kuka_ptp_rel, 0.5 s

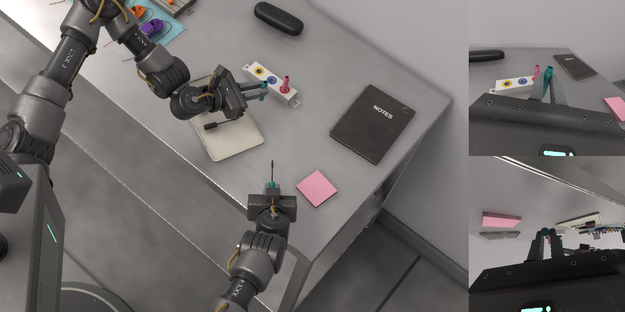R joints 93 -7 -104 61 -24 15 -94, 620 236 914, 14 80 -59, -99 12 -7, 13. L joints -53 116 25 121 4 -66 -67, 612 496 968, 91 35 -24, 35 -94 -6, 14. Torso joints 619. Camera 408 -462 2326, 8 49 -87, 100 -7 5

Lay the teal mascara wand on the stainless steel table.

R: PTP_REL {A1 -4.05, A2 -2.39, A3 -1.08, A4 -5.02, A5 1.59, A6 0.92, A7 -0.49}
R: GRIP(0.1)
L: PTP_REL {A1 0.25, A2 1.36, A3 -0.32, A4 -0.88, A5 -3.98, A6 -2.75, A7 7.86}
L: GRIP(0.2)
